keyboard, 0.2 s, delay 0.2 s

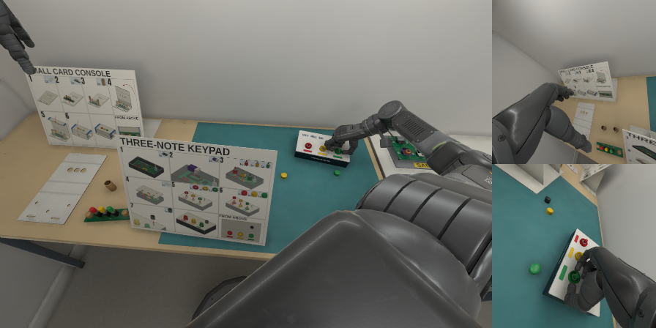R 353 608 520, 0 100 0, -95 0 31, 15, tips 17 26 107, 17 67 107, 7 44 68, -10 41 60, -22 40 55. L -400 176 387, -1 100 0, 57 0 -82, 96, tips 15 12 123, 21 -106 124, 4 -106 125, -13 -107 122, -28 -104 102. Base. Head -35 52. Camera 643, 0 79 61, 100 0 0

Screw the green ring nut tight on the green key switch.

R> a1 q2
